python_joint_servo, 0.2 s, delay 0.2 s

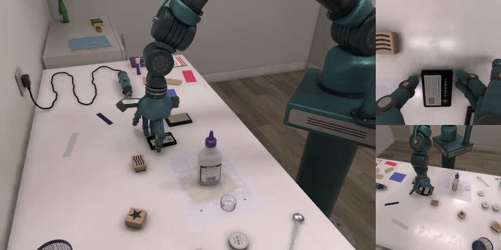R joints -43 52 98 0 24 81, 473 431 21, 8 7 -99, 80 -60 1, 65, tips 0 -45 144, 35 92 138, 12 39 147, -12 39 147, -35 91 139. Camera 24 1004 543, 42 -72 -55, -87 -50 0
arm.servo_j([-0.759, 0.907, 1.704, -0.003, 0.425, 1.409])
arm.gripper.move(0.065)
arm.move_thumb(0.000, -0.045, 0.144)
arm.move_index(0.035, 0.092, 0.138)
arm.move_middle(0.012, 0.039, 0.147)
arm.move_ring(-0.012, 0.039, 0.147)
arm.move_little(-0.035, 0.091, 0.139)

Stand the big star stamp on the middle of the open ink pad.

arm.servo_j([-0.758, 0.894, 1.705, -0.003, 0.435, 1.409])
arm.gripper.move(0.070)
arm.move_thumb(0.000, -0.046, 0.144)
arm.move_index(0.035, 0.102, 0.129)
arm.move_middle(0.012, 0.043, 0.147)
arm.move_ring(-0.012, 0.043, 0.147)
arm.move_little(-0.035, 0.102, 0.130)
